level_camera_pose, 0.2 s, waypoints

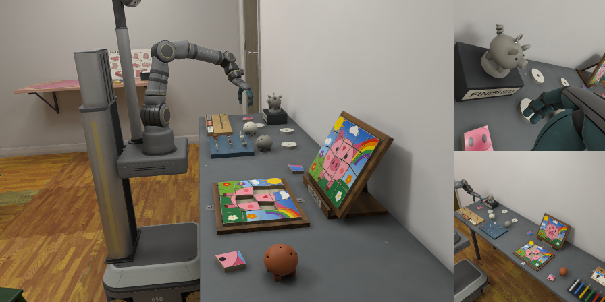R 68 328 1586, 1 100 0, 59 0 -81, 54, tips 13 6 104, 20 72 105, 6 72 106. Base. Camera 420, -2 33 94, 100 5 0
R517582647501600500559500419054t500500500i500500500m500500500 B500500500

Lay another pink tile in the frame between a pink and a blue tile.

R532583669502600501564500423055i500501500m500501500
